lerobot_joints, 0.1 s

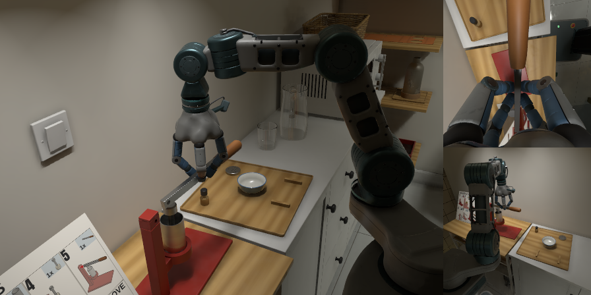R joints 39 -68 17 83 -2 80 -101, 539 87 267, 0 1 -100, -66 75 1, 15, tips 0 -16 157, 18 0 157, 0 17 156, -16 0 156. Torso joints 590. Camera 20 692 740, 53 -71 -46, -81 -58 -4
{"j1.pos": 39.4, "j2.pos": -67.6, "j3.pos": 17.0, "j4.pos": 82.9, "j5.pos": -2.1, "j6.pos": 80.0, "j7.pos": -101.2, "grip.pos": 9, "thumb_x.pos": 0.0, "thumb_y.pos": -16.1, "thumb_z.pos": 156.6, "index_x.pos": 17.7, "index_y.pos": 0.0, "index_z.pos": 156.8, "middle_x.pos": 0.0, "middle_y.pos": 17.5, "middle_z.pos": 156.2, "ring_x.pos": -16.3, "ring_y.pos": 0.0, "ring_z.pos": 155.7, "t1.pos": 590.3}

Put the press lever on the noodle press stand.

{"j1.pos": 37.8, "j2.pos": -67.8, "j3.pos": 18.2, "j4.pos": 82.8, "j5.pos": -2.3, "j6.pos": 78.8, "j7.pos": -99.8, "grip.pos": 0, "thumb_x.pos": 1.0, "thumb_y.pos": 10.9, "thumb_z.pos": 138.6, "index_x.pos": -23.4, "index_y.pos": -1.0, "index_z.pos": 122.8, "middle_x.pos": 2.0, "middle_y.pos": -21.5, "middle_z.pos": 126.2, "ring_x.pos": 19.7, "ring_y.pos": -1.0, "ring_z.pos": 128.7, "t1.pos": 590.4}
